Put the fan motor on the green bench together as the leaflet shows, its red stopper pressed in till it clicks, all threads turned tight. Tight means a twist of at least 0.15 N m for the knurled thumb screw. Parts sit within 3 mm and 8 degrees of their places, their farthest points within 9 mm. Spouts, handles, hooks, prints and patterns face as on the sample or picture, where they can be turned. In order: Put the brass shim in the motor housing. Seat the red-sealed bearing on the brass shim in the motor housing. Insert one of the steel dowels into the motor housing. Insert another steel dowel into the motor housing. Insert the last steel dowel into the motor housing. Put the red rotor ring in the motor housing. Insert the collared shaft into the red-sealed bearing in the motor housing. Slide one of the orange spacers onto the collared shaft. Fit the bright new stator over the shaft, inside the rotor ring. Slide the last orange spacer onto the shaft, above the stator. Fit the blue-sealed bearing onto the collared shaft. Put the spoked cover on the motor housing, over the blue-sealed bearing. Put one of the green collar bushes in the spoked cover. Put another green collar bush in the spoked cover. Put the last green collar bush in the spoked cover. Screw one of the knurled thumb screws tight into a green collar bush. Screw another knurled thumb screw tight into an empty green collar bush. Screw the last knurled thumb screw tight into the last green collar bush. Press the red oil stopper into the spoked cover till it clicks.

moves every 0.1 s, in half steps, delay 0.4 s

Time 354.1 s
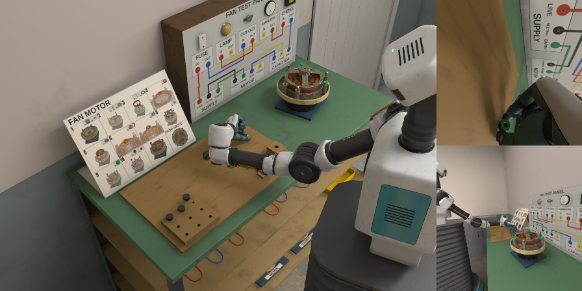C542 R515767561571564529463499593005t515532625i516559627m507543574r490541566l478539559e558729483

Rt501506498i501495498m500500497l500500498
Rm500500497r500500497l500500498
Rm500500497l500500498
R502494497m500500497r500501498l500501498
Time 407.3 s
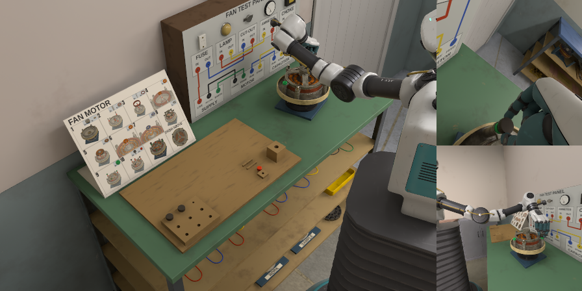C542 R576735636500600500571500570007t508531623i515562625m507545563r490543556l478542551e600705550

R501498498500464500500t503498501m500499506r500499504l500499503
R503498499500432500500t503499501m499498507l500499503
R504496498500412500500t503500501i499501500m499499507r500499506l501499505
R504494498500404500500m500500502l500499503
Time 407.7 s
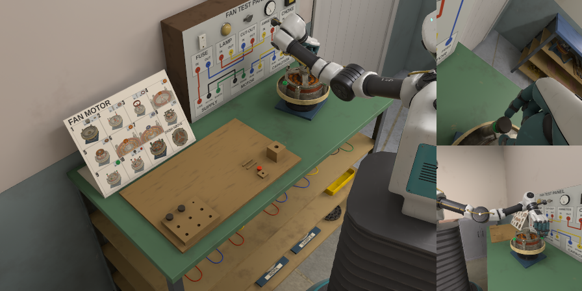C542 R576734635500600500573500569014t510527623i516567625m507545563r490543556l478542551e599705550

R502494497501402503500m500500502r500499505l500500503
R499494497501400503500t501500500m500500502r500500502l500500502
R499496497499400502500r500500502
R501496498499400502500m500501502l501500501
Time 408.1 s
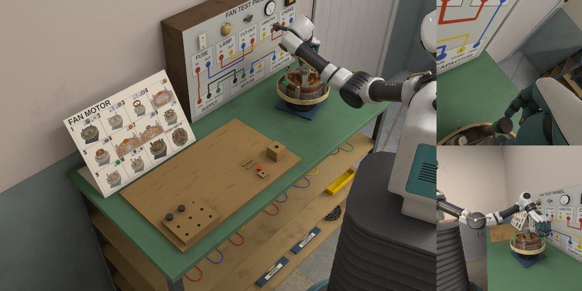C542 R576735635500600500540500591015t513525624i516568625m506543570r490541561l478540555e611714550

R501494498499402502500l501500501
R501494498501404503500
R501494498501410503500l500499501
R500494500499414502500
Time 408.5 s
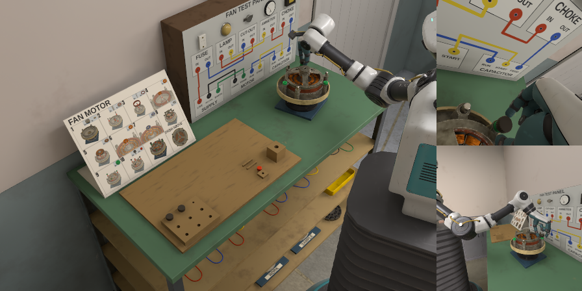C542 R577735635501600500472500596015t515526624i515568625m506542573r490540565l478540558e633715555

R500494500499430502500m500500501
R498496496499458502500
hold
hold
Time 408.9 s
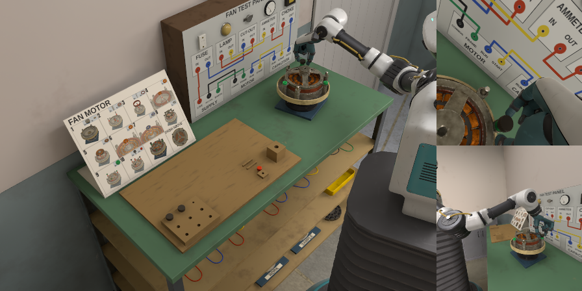C542 R577735635501600500418501558015t515526624i515568625m506543574r490540566l479539559e642707560

hold
hold
Rt500503500i500498500
Rt500505500i500496500
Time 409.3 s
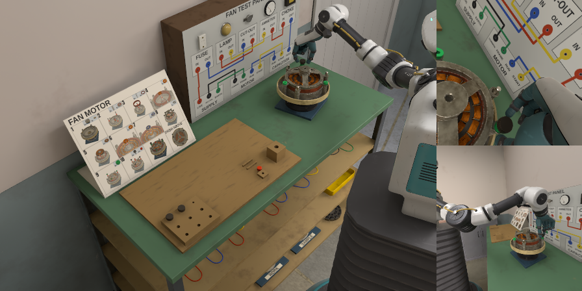C542 R576735636500600499404500528015t515526624i515568625m507543574r490540566l479539559e636703562

hold
Rt500504500i500496500
R503494495t500501500i500498500
Rt501511497i502489497m500500498r500500498l500501498
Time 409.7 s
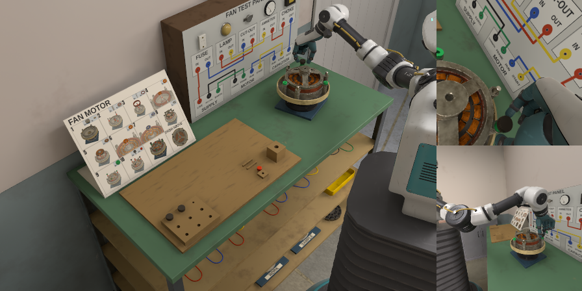C542 R576735636500600500404500529013t515527624i515568625m507543574r490540566l479539559e636703562

Rt502516495i503484495m500500497r500500497l501500497
Ri503483495m500500497l501501497
R500494496502502501500t502516495i503482494m500500497r500500497l501501497
R500494496500526500500t502517494i503480493m500500497r500500497
R501496494500558500500t502520493i503479492m500500497r500500497l500500498
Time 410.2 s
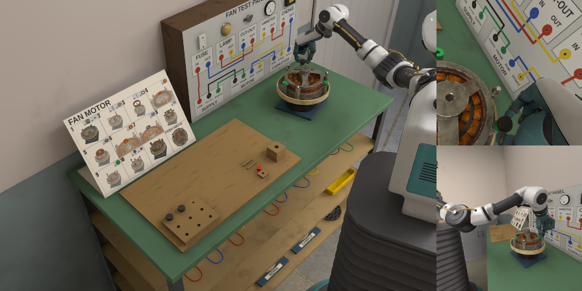C542 R577735636500600500404500529010t515530624i515566626m507543574r490540566l479539559e637703562

R501496494500580500500t503521492i503478492m500500497r500500497l500500498
R503494495502584501500t505522492m500500497l500500498
R502494497500586500500t508523492i503476491m500500497r500501497l500501498
R502494497500586500500t511526490i503473489m500500497l500501498
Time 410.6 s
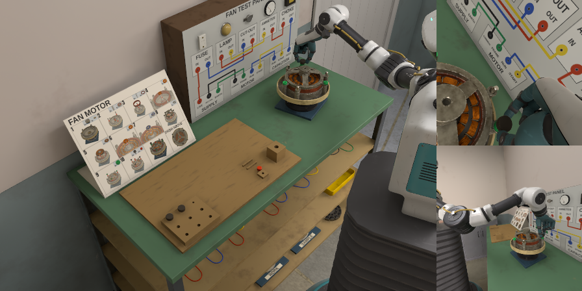C542 R577735636500600500406500535007t515532624i516564625m507543570r490540562l479540555e638704561

R504494498500586500500t513529487i502471486
R505494496501586498500t515532485i503469485m500501498r499501499l500501499
R505494496501570498500t517533485i506470486
R505494496501548498500m500501499r499501499
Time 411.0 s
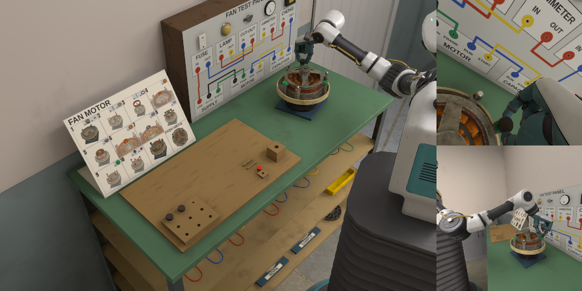C542 R576735635500600499445500584005t508533623i519563625m507543566r490541558l479541552e642711558

R505494496499534497500t520531486r500501499
R505494496499530497500t522532485
R500494496502492501500t524533485
hold
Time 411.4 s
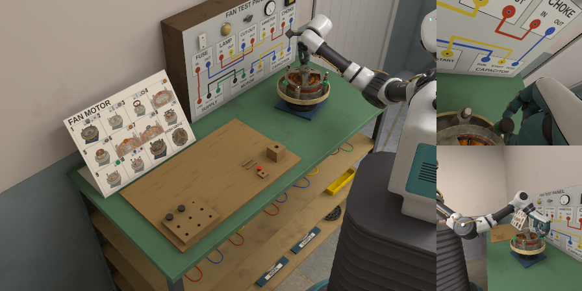C542 R576735635499600500494500600004t504534622i517562625m507544563r490542557l478542551e628717553

Rt525534484i505472487
hold
hold
Rt516523492i502481493
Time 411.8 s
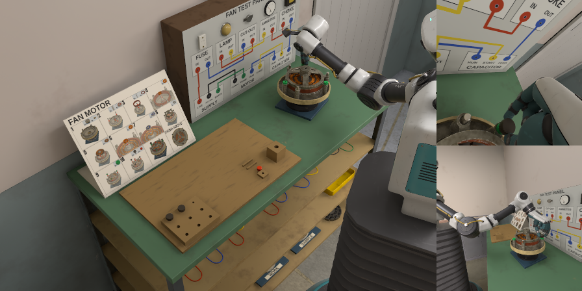C542 R577735635499600501500499600005t504533623i516562624m507545563r490542556l478542551e624717552

Rt504505499i500495499
Rt499498500i499501500
Rt500496500i499503500
Rt502493500i499505500m500500501r500500501l500500501
Rt508493501i499506500m500499505r500500503l500498504
Rt508496501i499504500m500498507r500499503l500499503
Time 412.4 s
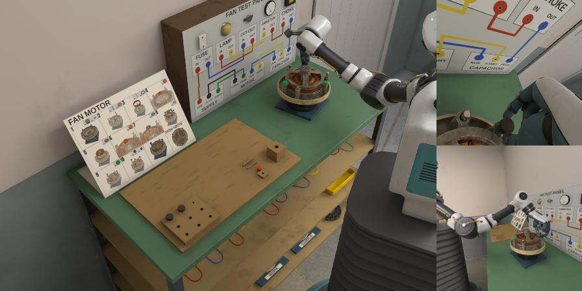C542 R577735635499600500498500600006t506533623i517563625m507545563r490542556l478542551e626717553

Rt507499501i499500500m500499507r500498507l501498505
R501496498500490500500m500500506l500500503
R501496498500458500500m500500502r500500504l500500503
R502496497500428500500t501501500m499500502r500500502l500500502
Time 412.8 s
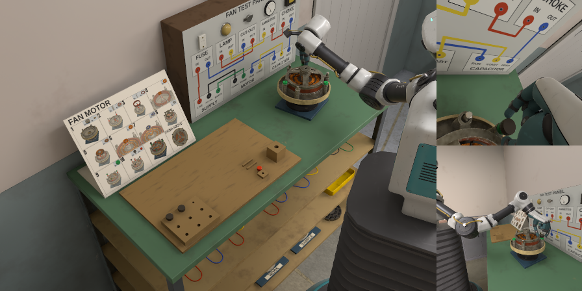C542 R576734635499600501499499600014t506527623i516567625m507545564r490542557l478542551e626717553

R504494498500414500500m499501502r500500502
R502494497502410501500
R501494498502408501500l501500501
R499494497501410503500
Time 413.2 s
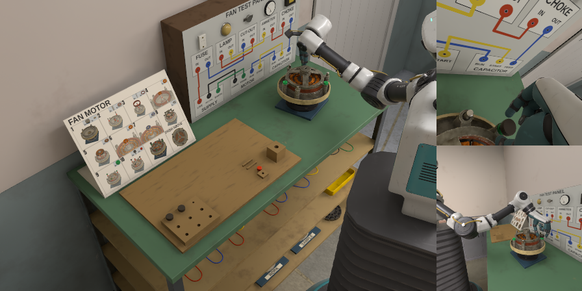C542 R576735635499600500487500599016t514525624i515568625m507543572r490540564l478540557e629717554

R498494499501414503500l501499501
R498494499502422501500
R499496497502448501500
hold
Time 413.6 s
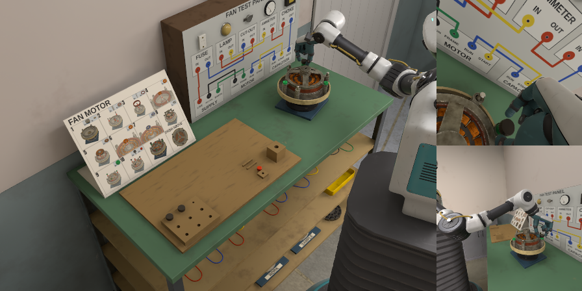C542 R577735635500600500432500573016t514525624i515568625m506544574r490540566l478540559e643709558

R502496497
hold
Rt499502500
R501496498500500500500
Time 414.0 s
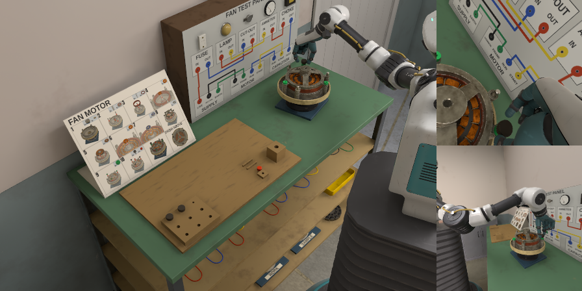C542 R576735635499600500405499530017t516524624i515568625m506544574r490540566l479539560e638703562

Rt498502500
Rt499501500i500496500
R506494494
R510494495t499501500i500495500
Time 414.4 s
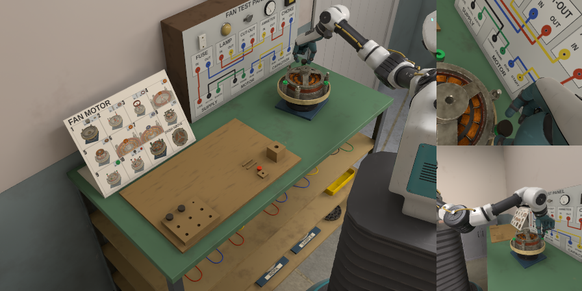C542 R576735635499600500404499529017t516525625i515568625m506544574r490540566l479539560e638703562

Ri500495500
R505496496500506500500i500495500
R505496496500534500500t500509498i501492498m500500499r500500499l500500499
R505496496500564500500t502521494i503481493m500500497r500500497l500500498
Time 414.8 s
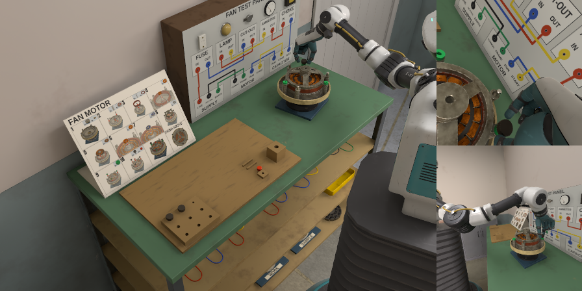C542 R577734635499600500404499529015t515525625i515565625m506544574r490540566l479539560e638703562

R505496496500580500500t503531488i505471486l500500497
R503496495500586500500t504531487i506468484m500500497r500500497
R503496495500588500500t507532487i506466483m500500497r500500497l501501497
R504496498500588500500m500500497r500500497
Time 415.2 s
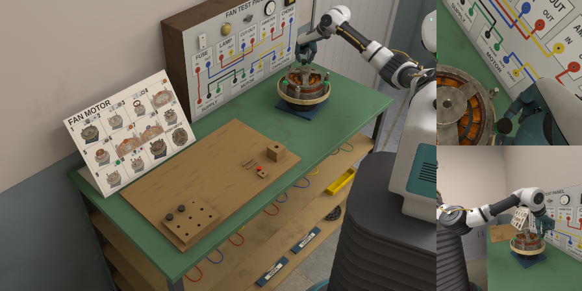C542 R577734635499600500410499543010t515529624i515563626m506544574r490540566l479539559e642704561

R506494499498586499500t514531487i505468484m500500497r500500497l501501498
R507494497498586499500t518532486i505470485m500500497r500500497l500500498
R505494496499588497500t521533486m500500497l500500498
R501494494501584498500t525533486i504473486m500500497r500501498l500500498
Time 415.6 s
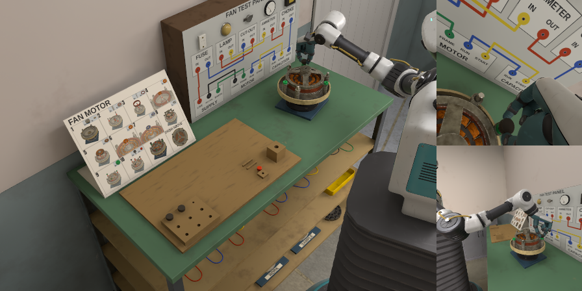C542 R577735635498600500448499586006t506532623i517561625m506544569r490540561l479540555e644710558

R500492493501566498500t528533486m500500497r500501498l500501498
R500494496500494500500t531532486m500501498
Rt520529489i503474486m500501498r499501499l500501499
hold
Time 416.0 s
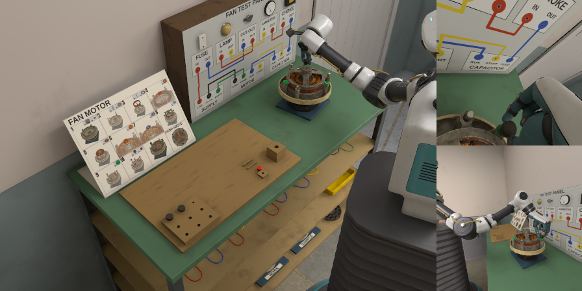C542 R578735636498600500505500600002t498533621i518556624m506544566r490540558l479540553e629717553

hold
Rr500502499l500501500
Rt520527490i503476487
Rt517519496i501484492r500501499
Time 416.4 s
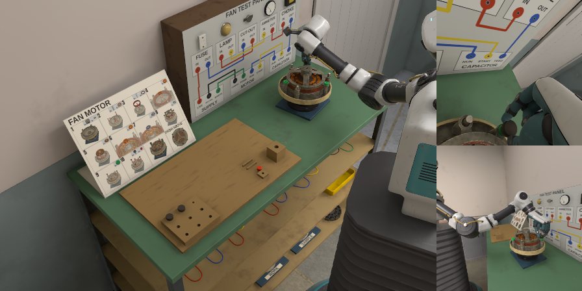C542 R578735635498600500509500600003t498533621i518556624m506545563r490541557l479541551e625717552

Rt508509499i500492497
Rt500501500i501500500r500499500l500499500
Rt501499500i501502500
Rt502496500i501504500
Rt509492502i500509501m500499504r500500503l500500501
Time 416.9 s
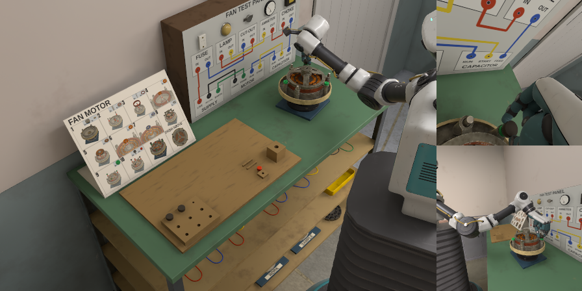C542 R577735636498600500509500600003t496533621i517556624m506545562r490543556l478542551e624717552

Rt514493503i498511501m500499506r500499504l501498505
Rt514497503i497510501m500500506r500498508l501499504
Rt510500502i498502501m500500506r500499506
R502496497500472500500t506501501i499499500m500500505r500499504l501498503
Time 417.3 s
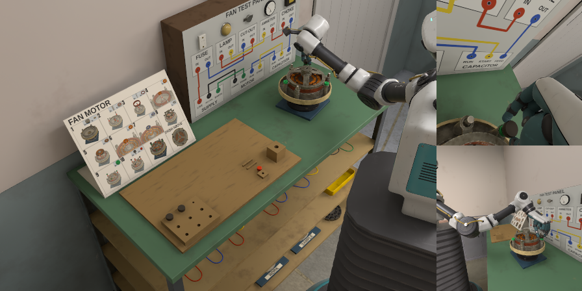C542 R577735635498600500509500600007t495530621i518559624m506545562r490542556l478541551e624717552

R502496497502436501500m500500502r500500502l501498503
R504496498502410501500t502501500m500500502r500500502
R502496497502402501500m500500502
R499494497502402501500l500501501
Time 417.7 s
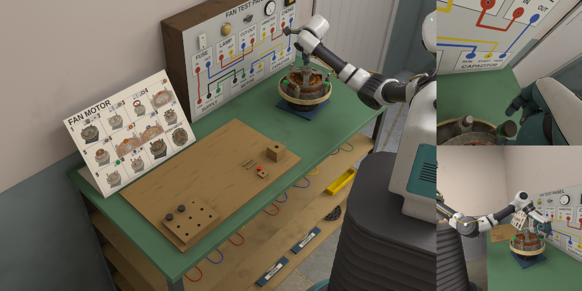C542 R578735635498600500509500600018t510524624i516570625m506544569r490540562l478540555e624717552

R499494497503408502500
R498494499503412502500m500500501
R500494500502414501500l500500501
R502494501502424501500l500500501
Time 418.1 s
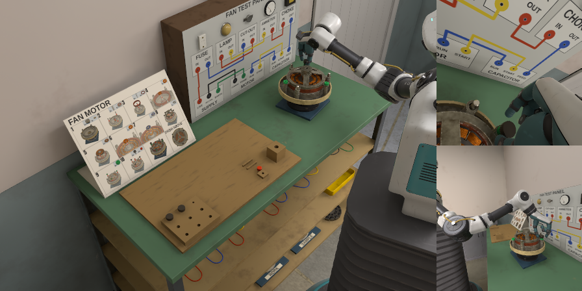C542 R578735635499600499457500590016t515525625i515568625m506544573r490540566l479538558e641713557

R500494500501452503500t494503499
Rt493504499
hold
Rt492505498
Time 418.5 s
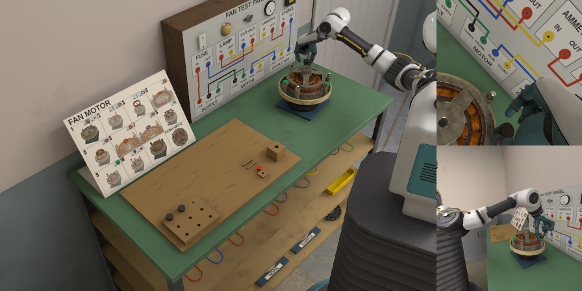C542 R578735635499600500412499548017t520524625i515568625m506544574r490540566l479539559e643705561

Rt491506498
Rt491506498
R502490501t491506498
R502484501t490507498
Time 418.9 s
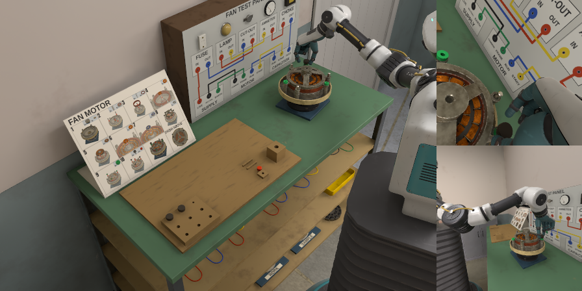C542 R578735635498600499404499529018t519523625i515568625m506544574r490540566l479539560e639703562

R501472503
R499460502t490508498
R498456499
R499468494t501502500
R500480496t506497501
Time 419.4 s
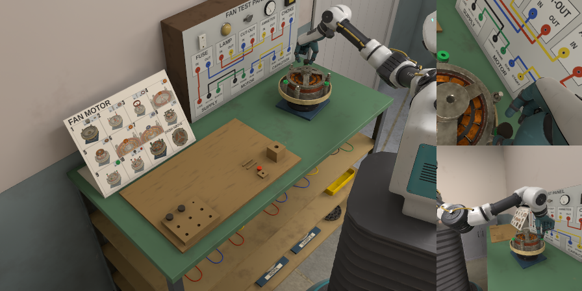C542 R578734635498600499404499529018t517523624i515568625m506544574r490540566l479539560e639702562

Rt507495501
Rt505496501
Rt502498501
hold
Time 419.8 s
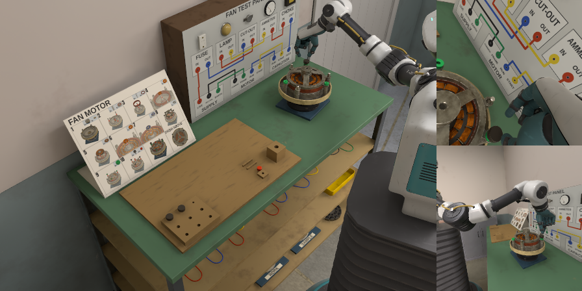C542 R578728636498600500404498529011t508530623i515568625m506544574r490540566l479539560e638700563

R503496495
R510502495501498498500
R517510496502498497500
R514518497502500497500
R508524495
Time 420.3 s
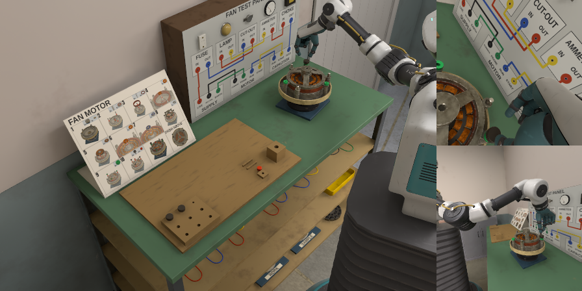C542 R578727636498600500404498529016t515525624i515568625m506544574r490540566l479539560e638700563

R503524495
R500518496
R500508496
hold
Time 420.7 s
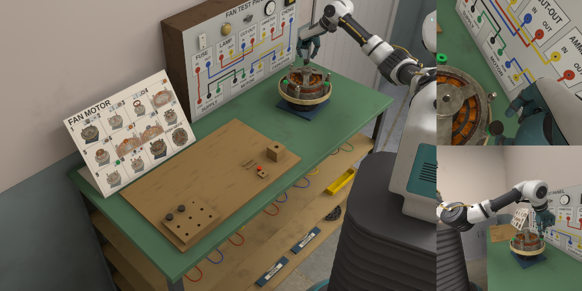C542 R580730636500600500404500528016t515525625i515568625m506544574r490540566l479539560e640701563

R502496497
hold
hold
hold
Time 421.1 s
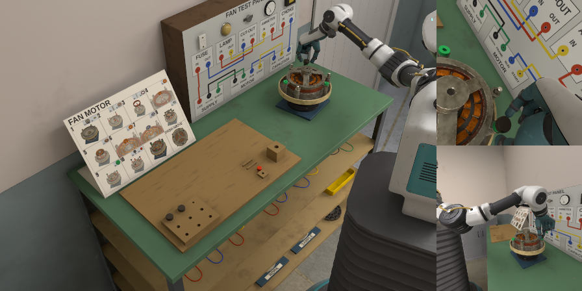C542 R580734636500600500404500528016t515525625i515568625m506544574r490540566l479539560e641702562

R501496494t500506500i500496500
R501496491
Rt500506500i500496500
R500496496500506500500t500505500i500501500
R502496497500532500500t502512497i502488497m500500499r500500499l500500499
R502496497500560500500t503524491i504476491m500500497r500500497l501500497
R501496494502578501500t505533484i506467485
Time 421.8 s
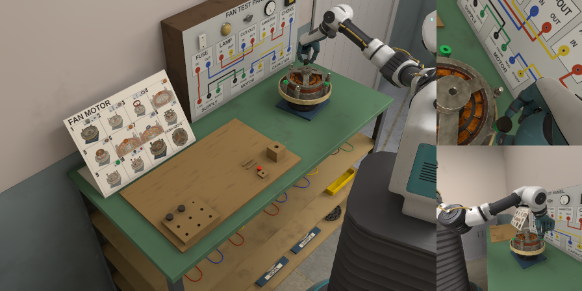C542 R580734635500600501404500528010t515530625i515566625m506544574r490540566l479539560e642702562

R500496493502584501500t505526489i504473489m500500497r500500497l501501497
R500494496502586501500t507517494i502482494m500500497r500500497l501501497
R502494497500586500500t511516494m500500497r500500497
R504494498500588500500t515521493i503480493m500500497r500500497l500500498
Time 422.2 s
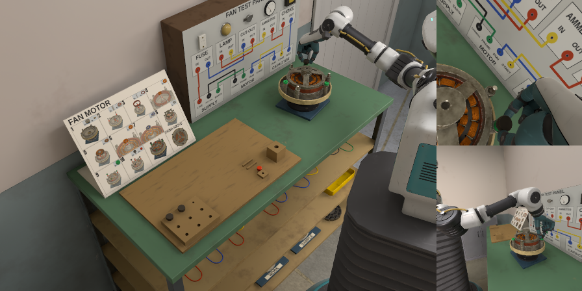C542 R580735635501600500415500553006t513533624i517564625m506544572r490540564l479539558e647704561

R504494498500584500500t516525491i502478491m500500497r500500497l500500498
R505494496500568500500t519528488i503476489m500500497l500500498
R502494492500546500500t520530487i505474488m500500497r500501498l500501498
R502492492501534498500t521531485i505473487m500500497
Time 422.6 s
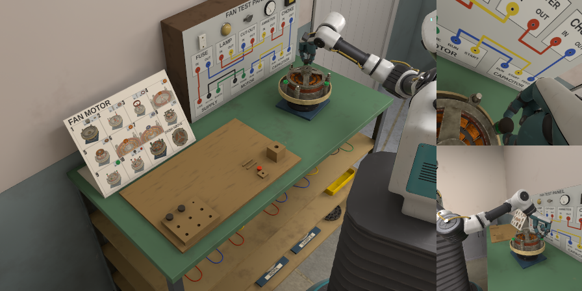C542 R579735635500600501459499591005t505533623i517563625m506544569r490540561l480540554e645711557

R501494494500498500500t523531486m500501498r499501498
R500494496m500501498r499501499l500501499
Rt524530486i503472487
hold
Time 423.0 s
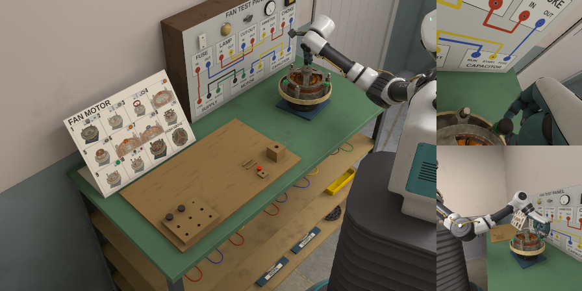C542 R580735635499600501500499600002t503535622i516561624m506544565r490541558l479540552e632717554

Rt524531485r500502499
hold
Rt525532484i504473487
hold
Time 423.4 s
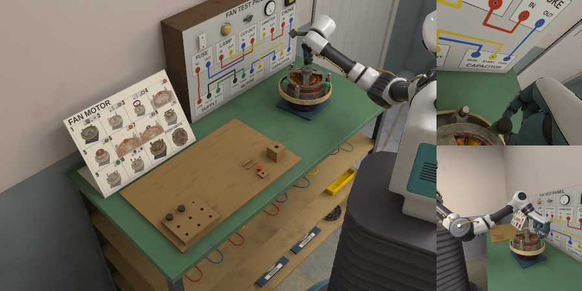C542 R580735635499600501496499600003t505535622i518561624m506545563r490542557l478541551e632717554

hold
hold
hold
Ri504474488
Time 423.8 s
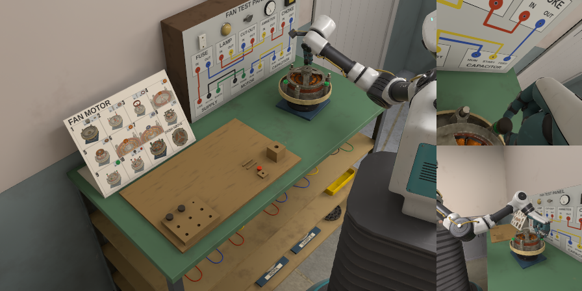C542 R580735635499600501496499600003t505535622i517561624m506545562r490543556l478542551e632717554

hold
Rt516522492i502482493
Rt503505499i499496499
Rt499498500i499501500
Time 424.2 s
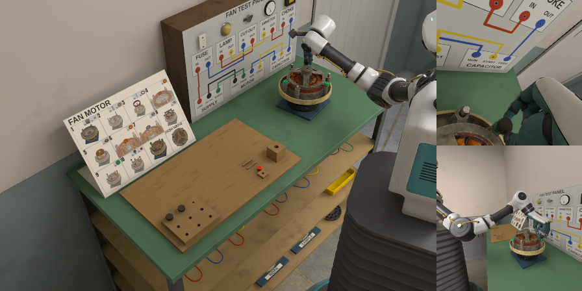C542 R580735635499600501496499600004t505535622i516561624m506545562r490543556l478542551e632717554

Rt501496500i499503500
Rt502495500i499504500
hold
hold
Rt504496501i500499500m500499504r500499502l500499501
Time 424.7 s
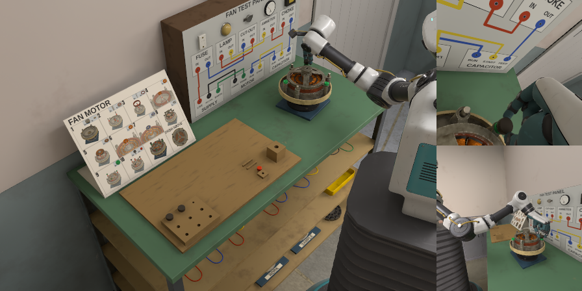C542 R580735635499600501496499600005t503534622i517563625m506545562r490543556l478542551e632717554

R501496498500490500500t506496501i499500500m500498507r500500504l500498505
R501496498500458500500t507497501m500499509r500499504l500499504
R502496497503428499500t505499501i499501500r500497504l501498504
R504494498503414499500t504500501i500501501m500500502r500497504l501499504
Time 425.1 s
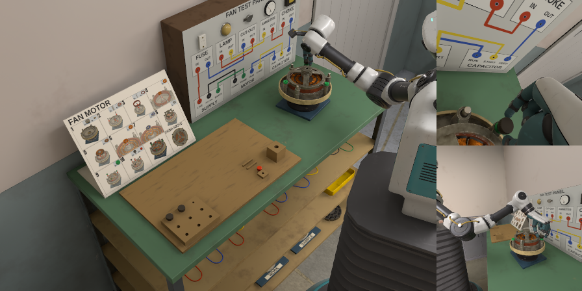C542 R580735635499600501496499600012t505529622i516567625m506545563r490543556l478542551e632717554

R502494497500412500500m500500502r500499505l501499504
R499494497500410500500m500500502
R499494497500410500500r500500502
R498494499502412501500m500501501r500500501
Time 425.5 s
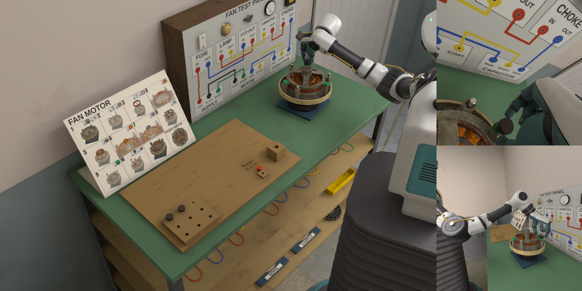C542 R580735635500600501464499593015t513525624i515567625m507543572r490541561l479539556e640714556

R498494499501422503500
R499496497501450503500
hold
hold
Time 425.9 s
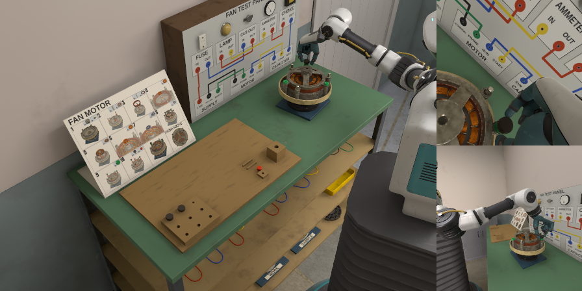C542 R580735635500600501416500555015t514525624i516568626m507543573r490540565l479539559e649705560

hold
hold
hold
hold
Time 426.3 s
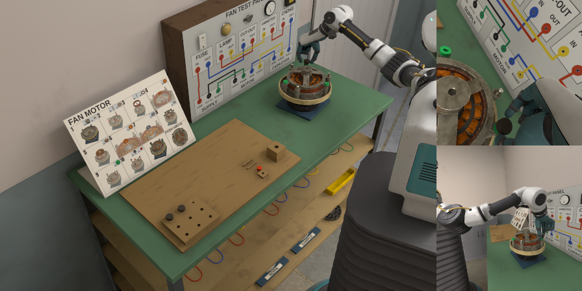C542 R580735635499600501404498528015t514525624i516568626m507544574r490540566l479539559e643702562

hold
R503494495t501505500i500494500
R507494493
Rt500505500i500493500
R503496495500504500500t500505500i500497499
R502496497498532499500i500497499
